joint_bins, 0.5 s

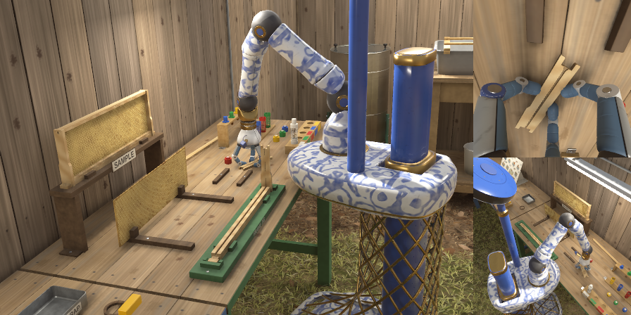R joints -26 41 -27 122 42 26 -28, 439 23 -1, 0 0 -100, 99 -10 0, 32, tips 0 -27 132, 18 13 131, -19 13 131. Torso joints 576. Base. Camera -729 1493 726, 60 -72 -35, -78 -62 -6

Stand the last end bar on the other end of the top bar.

119 114 119 133 120 135 135 32 128 128 128 129 127 128 127 127 128 128 128 128 128
